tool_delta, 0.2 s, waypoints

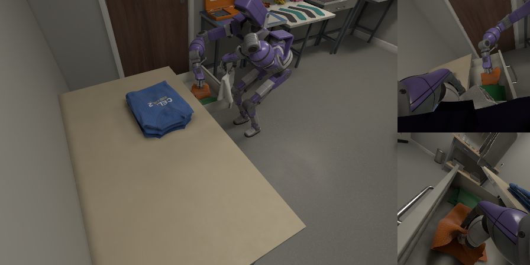R 32 992 1404, 1 100 -4, 29 -4 -96, 10, tips 15 36 123, 20 61 125, 4 61 125, -12 58 122. L 175 684 1108, 0 100 0, 85 0 -52, 4, tips 14 -41 123, 20 -60 125, 5 -60 125, -13 -55 122. Base. Camera 1697, 1 73 69, 100 -2 0

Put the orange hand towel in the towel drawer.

R500500499499500500491t502518493i500488496m500496498r500499500 L500500500500500499496t503484493i500511496m500506498r500500500 B500500500
